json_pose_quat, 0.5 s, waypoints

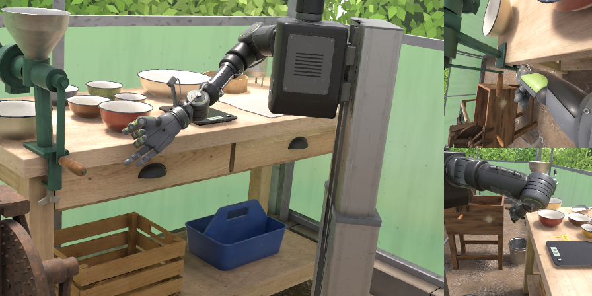R 440 -23 929, 26 97 1, 70 -18 -69, 0, tips 51 88 69, 22 38 92, 5 42 96, -16 125 96, -37 110 81. Camera 186 1542 1379, 2 -96 -28, -100 -5 8
{"arm": {"position": [0.440, -0.023, 0.929], "rotation": [0.611, -0.679, -0.189, -0.360], "gripper": 0.000, "thumb": [0.051, 0.088, 0.069], "index": [0.022, 0.038, 0.092], "middle": [0.005, 0.042, 0.096], "ring": [-0.016, 0.125, 0.096], "little": [-0.037, 0.110, 0.081]}}

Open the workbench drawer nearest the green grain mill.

{"arm": {"position": [0.412, -0.065, 0.839], "rotation": [0.600, -0.629, 0.196, -0.454], "thumb": [0.050, 0.088, 0.069], "index": [0.022, 0.039, 0.092], "ring": [-0.016, 0.126, 0.095]}}
